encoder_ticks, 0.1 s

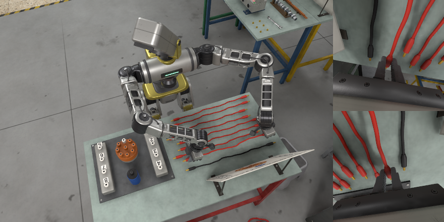R joints 92 4 -112 74 -88 84 -20, 468 -36 45, 0 -27 -96, 100 -1 1, 14. L joints 95 58 -115 87 -100 77 -60, 473 417 46, 0 27 -96, -100 1 0, 14. Torso joints 387. Base. Camera 943 -234 1275, -55 12 -83, 31 95 -7
3094,2091,775,2889,1050,3009,1821,14,3127,2711,741,3032,905,2923,1370,14,387,0,0,2048

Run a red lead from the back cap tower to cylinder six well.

3108,2186,817,2972,1064,2952,1807,0,3150,2742,760,3025,1006,2906,1302,0,387,0,0,2048
